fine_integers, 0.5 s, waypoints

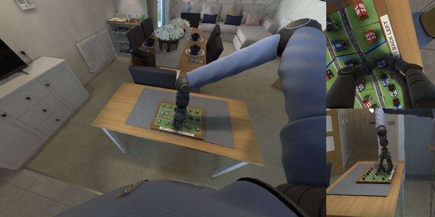R 564 -137 55, -4 -4 -100, -78 63 1, 14, tips 0 -19 176, 15 20 178, -15 17 177. Base. Camera 134 -7 767, 64 -1 -77, -2 -100 0
56368,-13665,5483,13319,-27854,306,1420,0,-1864,17604,1517,1953,17814,-1517,1658,17708,0,0,0

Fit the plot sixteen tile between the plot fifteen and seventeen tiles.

56364,-13865,4883,13426,-28070,-57,32,0,-1559,17505,1517,1356,17618,-1517,1612,17691,4,23,0
